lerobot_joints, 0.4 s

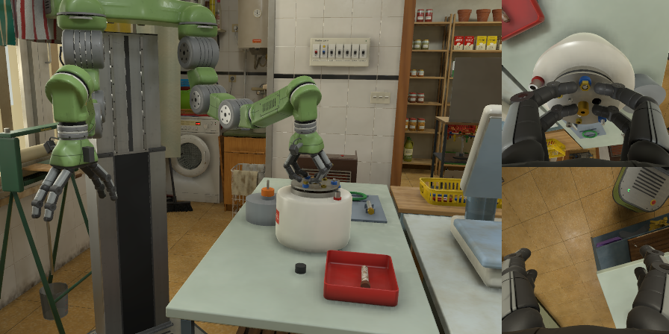R joints 23 1 69 46 66 -155 -69, 511 -379 207, 0 -1 -100, -38 92 -1, 126, tips 19 -86 139, 18 86 140, -18 86 139, -18 -86 139. L joints 0 22 44 46 104 153 131, 597 238 190, -6 18 -98, -94 -33 0, 21, tips 18 18 131, 18 -18 131, -18 -18 131, -18 18 131. Torso joints 765. Base. Camera 1479 -674 503, -76 61 -21, 62 78 1
{"right_j1.pos": 22.7, "right_j2.pos": 1.1, "right_j3.pos": 68.8, "right_j4.pos": 46.0, "right_j5.pos": 66.0, "right_j6.pos": -155.3, "right_j7.pos": -69.0, "right_grip.pos": 100, "right_thumb_x.pos": 18.6, "right_thumb_y.pos": -86.1, "right_thumb_z.pos": 139.1, "right_index_x.pos": 18.4, "right_index_y.pos": 85.8, "right_index_z.pos": 139.5, "right_middle_x.pos": -18.4, "right_middle_y.pos": 85.9, "right_middle_z.pos": 139.3, "right_ring_x.pos": -18.4, "right_ring_y.pos": -86.3, "right_ring_z.pos": 139.2, "left_j1.pos": -0.5, "left_j2.pos": 22.2, "left_j3.pos": 43.8, "left_j4.pos": 45.6, "left_j5.pos": 104.5, "left_j6.pos": 152.7, "left_j7.pos": 131.0, "left_grip.pos": 16, "left_thumb_x.pos": 18.3, "left_thumb_y.pos": 18.3, "left_thumb_z.pos": 130.6, "left_index_x.pos": 18.4, "left_index_y.pos": -18.2, "left_index_z.pos": 131.2, "left_middle_x.pos": -18.4, "left_middle_y.pos": -18.0, "left_middle_z.pos": 130.7, "left_ring_x.pos": -18.4, "left_ring_y.pos": 17.9, "left_ring_z.pos": 130.5, "t1.pos": 765.2, "forward.pos": 0.0, "left.pos": 0.0, "turn_left.pos": 0.0}

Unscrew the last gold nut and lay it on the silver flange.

{"right_j1.pos": 22.7, "right_j2.pos": 1.2, "right_j3.pos": 67.8, "right_j4.pos": 46.8, "right_j5.pos": 65.9, "right_j6.pos": -155.2, "right_j7.pos": -69.0, "right_grip.pos": 100, "right_thumb_x.pos": 18.6, "right_thumb_y.pos": -86.2, "right_thumb_z.pos": 139.5, "right_index_x.pos": 18.4, "right_index_y.pos": 86.1, "right_index_z.pos": 139.3, "right_middle_x.pos": -18.4, "right_middle_y.pos": 86.2, "right_middle_z.pos": 138.8, "right_ring_x.pos": -18.4, "right_ring_y.pos": -86.0, "right_ring_z.pos": 138.8, "left_j1.pos": -0.1, "left_j2.pos": 14.7, "left_j3.pos": 48.9, "left_j4.pos": 50.3, "left_j5.pos": 118.6, "left_j6.pos": 137.1, "left_j7.pos": 91.5, "left_grip.pos": 17, "left_thumb_x.pos": 18.3, "left_thumb_y.pos": 18.2, "left_thumb_z.pos": 130.6, "left_index_x.pos": 18.4, "left_index_y.pos": -18.3, "left_index_z.pos": 131.1, "left_middle_x.pos": -18.4, "left_middle_y.pos": -17.3, "left_middle_z.pos": 130.5, "left_ring_x.pos": -18.4, "left_ring_y.pos": 17.4, "left_ring_z.pos": 130.4, "t1.pos": 767.7, "forward.pos": 0.0, "left.pos": 0.1, "turn_left.pos": 0.0}
